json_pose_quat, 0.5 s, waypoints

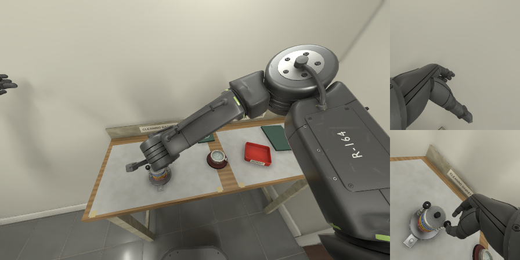R 407 105 103, 0 -1 -100, 97 23 0, 13, tips 13 22 104, 13 58 105, 5 36 62, -8 34 55, -18 33 49. L 500 502 366, 79 -58 -22, -58 -81 3, 81, tips 13 10 103, 18 -89 104, 3 -90 105, -11 -90 102, -24 -88 86. Base. Camera 135 0 517, 72 -3 -69, -3 -100 0
{"right": {"position": [0.407, 0.105, 0.103], "rotation": [0.002, 0.622, 0.783, -0.003], "gripper": 0.013, "thumb": [0.013, 0.022, 0.104], "index": [0.013, 0.058, 0.105], "middle": [0.005, 0.036, 0.062], "ring": [-0.008, 0.034, 0.055], "little": [-0.018, 0.033, 0.049]}, "left": {"position": [0.500, 0.502, 0.366], "rotation": [0.204, 0.747, -0.230, 0.589], "gripper": 0.081, "thumb": [0.013, 0.010, 0.103], "index": [0.018, -0.089, 0.104], "middle": [0.003, -0.090, 0.105], "ring": [-0.011, -0.090, 0.102], "little": [-0.024, -0.088, 0.086]}, "base": [0.000, 0.000, 0.000]}

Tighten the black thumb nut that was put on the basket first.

{"right": {"position": [0.403, 0.136, 0.108], "rotation": [0.001, 0.363, 0.932, -0.003], "gripper": 0.012, "thumb": [0.012, 0.022, 0.104], "index": [0.013, 0.057, 0.105], "little": [-0.017, 0.033, 0.049]}}
